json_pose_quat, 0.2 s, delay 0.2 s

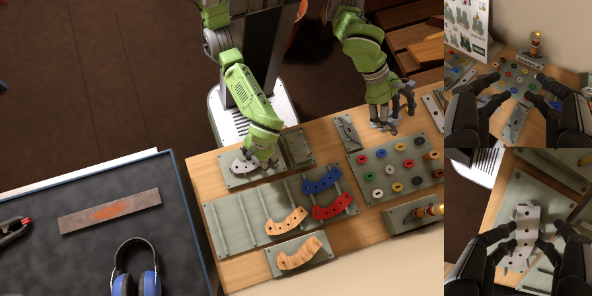R 392 -184 28, 3 -3 -100, 89 45 1, 62, tips 18 -9 146, 18 69 147, -18 37 147, -18 -9 146. L 459 180 231, 68 36 -64, 47 -88 0, 60, tips 18 38 147, 18 -38 147, -18 -20 147, -18 20 147. Base. Camera 637 -368 1082, -28 8 -96, 30 95 -1
{"right": {"position": [0.392, -0.184, 0.028], "rotation": [0.021, 0.522, 0.853, -0.006], "gripper": 0.062, "thumb": [0.018, -0.009, 0.146], "index": [0.018, 0.069, 0.147], "middle": [-0.018, 0.037, 0.147], "ring": [-0.018, -0.009, 0.146]}, "left": {"position": [0.459, 0.180, 0.231], "rotation": [0.102, -0.880, -0.218, -0.410], "gripper": 0.060, "thumb": [0.018, 0.038, 0.147], "index": [0.018, -0.038, 0.147], "middle": [-0.018, -0.020, 0.147], "ring": [-0.018, 0.020, 0.147]}, "base": [0.000, 0.000, 0.000]}

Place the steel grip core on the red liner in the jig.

{"right": {"position": [0.392, -0.183, 0.029], "rotation": [0.022, 0.522, 0.853, -0.006], "gripper": 0.070, "thumb": [0.021, -0.018, 0.148], "index": [0.018, 0.070, 0.147], "middle": [-0.018, 0.057, 0.146], "ring": [-0.018, -0.012, 0.147]}, "left": {"position": [0.459, 0.180, 0.230], "rotation": [0.102, -0.880, -0.217, -0.410], "gripper": 0.059, "index": [0.018, -0.037, 0.147]}}
